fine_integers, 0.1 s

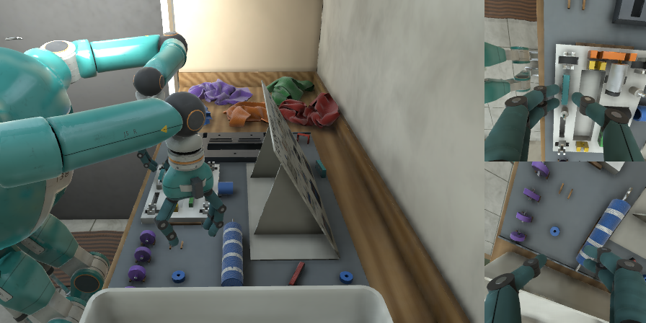R 499 -320 132, 0 -1 -100, 87 50 -1, 56, tips 0 -37 146, 12 36 146, -12 36 147. L 372 47 72, 1 2 -100, 100 1 1, 18, tips 0 18 145, 12 -17 147, -12 -16 146. Base. Camera 584 -901 606, 1 87 -49, 100 -2 0
49884,-31985,13240,15680,27170,-175,5571,0,-3694,14556,1151,3604,14650,-1152,3569,14676,37174,4655,7171,-22036,-22320,-270,1756,0,1829,14505,1151,-1676,14668,-1151,-1599,14631,0,0,0

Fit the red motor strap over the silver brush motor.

49888,-31981,13237,15681,27171,-177,5638,0,-3777,14526,1152,3616,14643,-1151,3556,14669,37272,4675,9671,-22037,-22314,-281,1803,0,1840,14446,1152,-1714,14665,-1152,-1697,14631,-2,-2,0
